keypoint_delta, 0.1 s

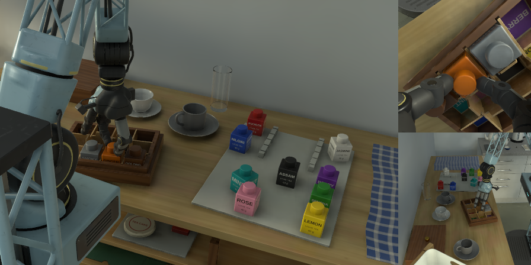R -181 756 1141, -1 100 0, -62 -1 78, 28, tips 0 -27 175, 30 104 173, 0 25 177, -30 100 174. Base. Camera 849, 4 53 85, 100 -7 0

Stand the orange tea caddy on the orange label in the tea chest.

R501499500503500496497500503t500498500i500502499m500501500r500502499 B500500500
